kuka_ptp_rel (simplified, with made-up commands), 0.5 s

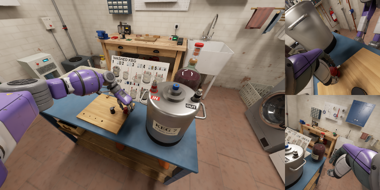R joints 123 95 -63 122 -79 64 -151, 435 -314 392, 17 32 -93, 97 10 21, 20, tips 15 29 125, 24 64 125, 6 64 125, -10 40 66. L joints 97 53 -86 73 120 -69 -90, 506 248 43, 0 -1 -100, 15 99 -1, 32, tips 16 -23 124, 23 -71 125, 7 -71 125, -10 -40 66. Torso joints 397. Base. Head 18 43. Camera 176 26 523, 70 23 -68, 32 -95 0

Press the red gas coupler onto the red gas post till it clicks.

R: GRIP(20.0)
L: GRIP(19.6)
L: SET_thumb({thumb_x -0.6, thumb_y -5.5, thumb_z 0.1})
L: SET_index({index_x 0.0, index_y 6.7, index_z 0.0})
L: SET_middle({middle_x 0.0, middle_y 6.7, middle_z 0.0})
